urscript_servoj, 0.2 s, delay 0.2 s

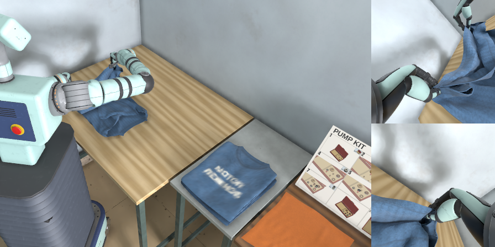R joints 61 56 -59 81 93 -30 2, 641 -183 128, 22 26 -94, 77 54 33, 0, tips 11 35 105, 19 40 105, 3 42 106. L joints 55 12 -67 111 63 -164 161, 439 -13 123, 36 10 -93, -89 -26 -37, 0, tips 14 -34 103, 18 -46 105, 4 -46 104. Torso joints 259. Base. Camera -831 -698 1174, 72 5 -69, 12 -99 5
servoj([1.0634, 0.9819, -1.0229, 1.4086, 1.6318, -0.5247, 0.0366]) # right
rq_move(255) # right
set_thumb([0.011, 0.035, 0.105]) # right
set_index([0.019, 0.040, 0.105]) # right
set_middle([0.003, 0.042, 0.106]) # right
servoj([0.9653, 0.2055, -1.1741, 1.9326, 1.0966, -2.8699, 2.8131]) # left
rq_move(255) # left
set_thumb([0.014, -0.034, 0.103]) # left
set_index([0.018, -0.046, 0.105]) # left
set_middle([0.004, -0.046, 0.104]) # left
set_torso([0.259])
set_base([0.000, 0.000, 0.0000])

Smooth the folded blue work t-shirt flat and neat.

servoj([1.0632, 0.9707, -1.0197, 1.3911, 1.6423, -0.5237, 0.0165]) # right
set_thumb([0.015, 0.057, 0.095]) # right
set_index([0.016, 0.026, 0.098]) # right
set_middle([0.004, 0.032, 0.101]) # right
servoj([0.9777, 0.2144, -1.1812, 1.9280, 1.0981, -2.8494, 2.8106]) # left
set_thumb([0.015, -0.050, 0.096]) # left
set_index([0.017, -0.034, 0.100]) # left
set_middle([0.004, -0.042, 0.102]) # left
set_base([0.000, 0.000, 0.0001])
